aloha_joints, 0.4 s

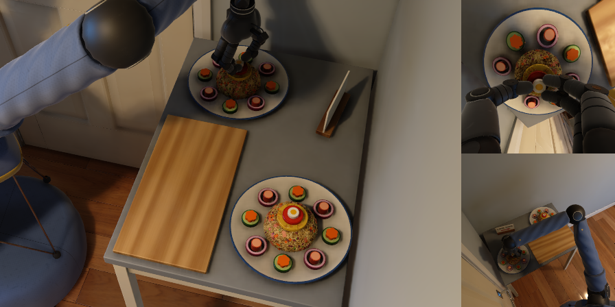R joints -32 142 33 102 -68 39 -45, 738 -388 80, -1 0 -100, -100 -8 1, 14, tips 0 -20 158, 15 17 160, -15 16 160. Torso joints 387. Base. Camera 54 -1270 1181, 36 48 -80, 81 -58 2
[-0.558, 2.483, 0.583, 1.784, -1.193, 0.674, -0.789, 0.09, 0.000, -0.020, 0.158, 0.015, 0.017, 0.160, -0.015, 0.016, 0.160, 0.387, 0.000, 0.000, 0.000]

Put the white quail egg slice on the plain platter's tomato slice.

[-0.564, 2.479, 0.583, 1.789, -1.184, 0.665, -0.782, 0.08, 0.000, -0.019, 0.157, 0.015, 0.016, 0.160, -0.015, 0.015, 0.160, 0.387, 0.000, 0.000, 0.000]
